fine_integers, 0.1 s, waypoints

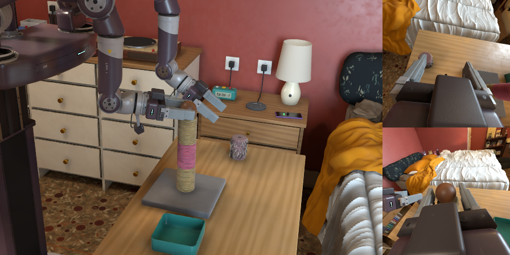R 516 60 284, 87 48 -15, 48 -88 -2, 62. L 531 283 197, 82 7 -57, 8 -100 0, 94. Base. Camera 962 -1058 776, -33 85 -41, 92 38 4
51587,6000,28427,-20915,-5152,-17963,6220,53075,28301,19750,-27442,-1158,-14459,9400,0,0,0

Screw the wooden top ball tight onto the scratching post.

51548,5978,28454,-23974,-5923,-14679,6220,53025,33686,12750,-26859,-2789,-14135,9400,34,-70,5
